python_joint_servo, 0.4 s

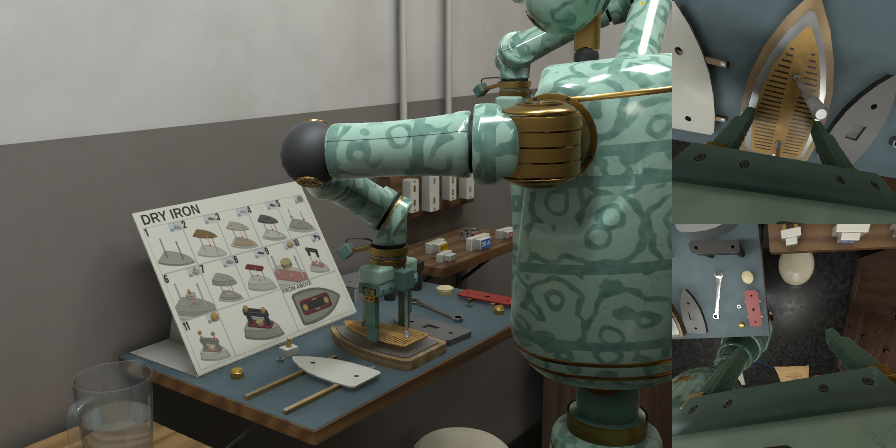R joints 17 137 -18 127 150 -76 37, 299 -414 306, 0 0 -100, 0 -100 0, 110. L joints 95 17 -118 108 -121 75 -117, 371 51 44, 0 0 -100, -19 -98 -1, 80. Torso joints 373. Base. Camera -249 1285 525, 49 -84 -21, -87 -50 -3
right.servo_j([0.300, 2.383, -0.310, 2.221, 2.613, -1.320, 0.641])
right.gripper.move(0.110)
left.servo_j([1.655, 0.291, -2.064, 1.892, -2.120, 1.308, -2.047])
left.gripper.move(0.080)
torso.move(0.373)
base.move(0.000, 0.000, 0.000)

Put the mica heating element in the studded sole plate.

left.servo_j([1.634, 0.282, -2.078, 1.875, -2.143, 1.292, -2.035])
left.gripper.move(0.075)
